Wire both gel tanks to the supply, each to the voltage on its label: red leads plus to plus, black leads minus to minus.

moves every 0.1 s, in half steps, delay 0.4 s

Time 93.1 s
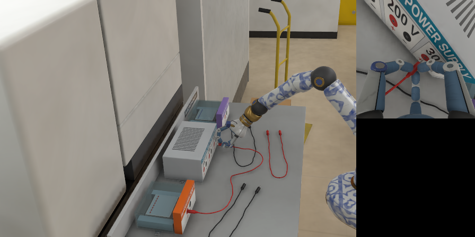C528 R531768683431572498492495600011t500486632i511506632m489506632e629677645

R498502502502500502500
R498500500
hold
hold
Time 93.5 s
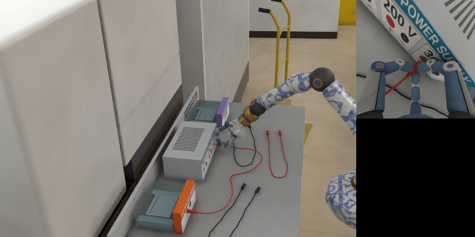C528 R529769683431572498492495600011t500486632i512506632m489506632e627678645

hold
R500498502500502504500t500508495i496498498m510490490
R500496502500502506500t500509494i494497497m512489488
R498496502
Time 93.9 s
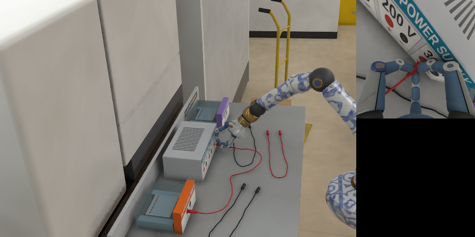C528 R529769684430572499492494599011t500486632i512506632m489506632e628678646

R498496500502500502500t500510493
R498498500502502504500i498499500m512488488
R498498502502502506500
R496498502502502506500m512488487
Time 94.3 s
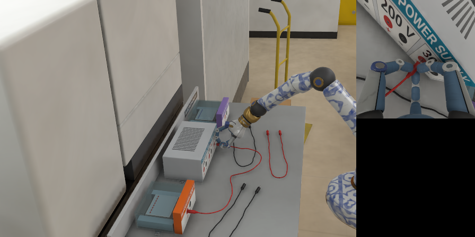C528 R529768684428570499493494600009t500486632i509505630m489506632e629678647

R494498504502502506500m513488486
R492498501501502508500t499512492i497498499m515487485
R494500502501502508500t499513490i495497497m517486483
R496500502t499514490i494497497m517486482
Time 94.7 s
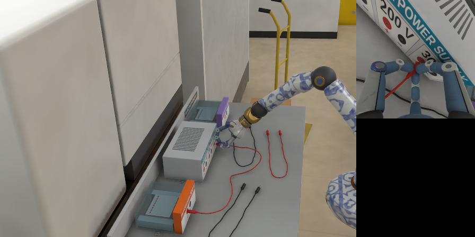C528 R528768684426568501494492600008t500486632i508505630m489506632e630678648

Rt499514489i495497497
Rt499514490i496498498m516486483
hold
hold
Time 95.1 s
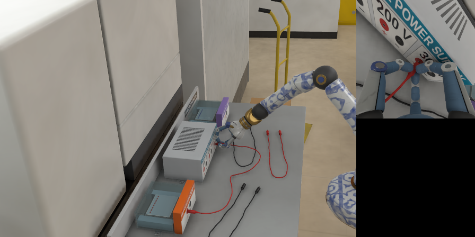C528 R527768684423564503496491599008t500486632i508504630m489506632e632679651

Rt499514489i497498500m516486482
hold
Rt499511492i498499500m513490487
R500500500t500504498i499500500m505496497
Rt500499500i500500499m499500500
Rt500498500i501501500
R502500500t500498500i502501500m498501500
Rt500498500
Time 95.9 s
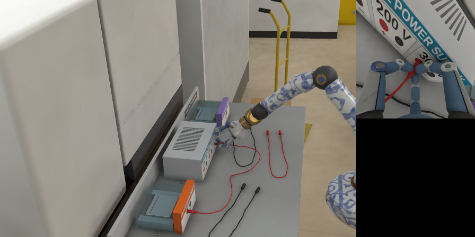C528 R527768684423564503496491599008t500486632i508504629m489506632e632679652

R506502498500500502500i502501500m499500500
R518504493502500506500
R529506488505498510500
R523502491503498508500t500501500i502501501m499501500
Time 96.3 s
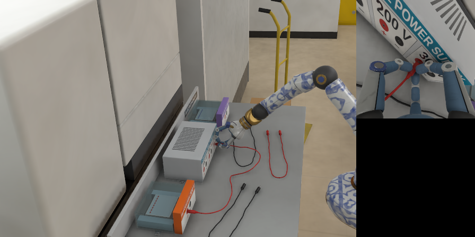C528 R527768684423564503496491599011t500484632i508505629m487507632e633679652

Ri503502502
Ri504502502
Ri503502502
Rt500503501i499500502m502499500
